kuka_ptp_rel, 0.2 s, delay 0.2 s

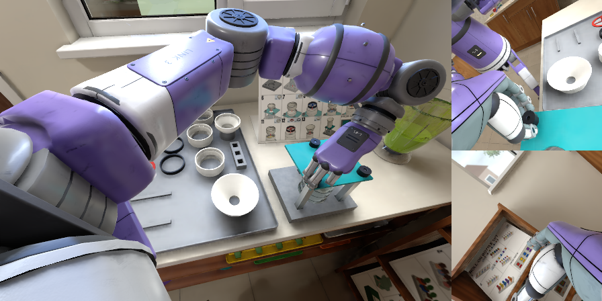R joints -38 16 4 130 67 41 43, 264 -315 94, 98 21 0, 21 -98 0, 96, tips 15 -12 123, 21 106 124, 4 106 125, -13 107 122. L joints 124 25 -102 79 125 -105 -128, 456 108 166, 0 0 -100, 100 -5 0, 20, tips 15 -29 124, 24 -63 125, 7 -63 125, -10 -43 56. Torso joints 400. Base. Head 50 46. Camera 148 61 500, 45 53 -72, 76 -65 0

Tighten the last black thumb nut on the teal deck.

R: PTP_REL {A1 -0.14, A2 0.01, A3 0.24, A4 0.39, A5 0.21, A6 -0.14, A7 -0.06}
L: PTP_REL {A1 1.15, A2 7.25, A3 -0.42, A4 6.29, A5 2.24, A6 12.64, A7 18.31}
L: GRIP(26.0)
L: SET_thumb({thumb_x 0.3, thumb_y 2.1, thumb_z 0.4})
L: SET_index({index_x 0.2, index_y -3.1, index_z 0.2})
L: SET_middle({middle_x 0.1, middle_y -1.8, middle_z 0.4})
SET_torso({t1 -2.1})
